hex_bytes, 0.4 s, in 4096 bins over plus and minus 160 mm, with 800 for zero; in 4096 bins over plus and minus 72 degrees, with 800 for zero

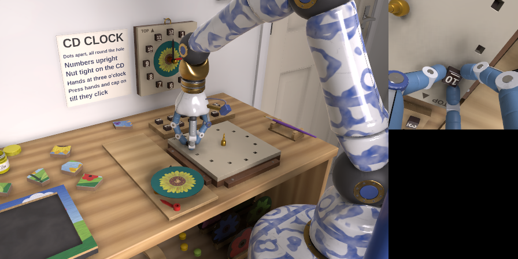R 3 445 787, -2 100 2, -83 0 -56, 21, tips 0 -18 145, 16 9 146, -16 9 146. Base. Camera 489, 1 46 89, 100 -3 0

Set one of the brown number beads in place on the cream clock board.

800800800800800800D808007E280784280E8147B981781B800800800
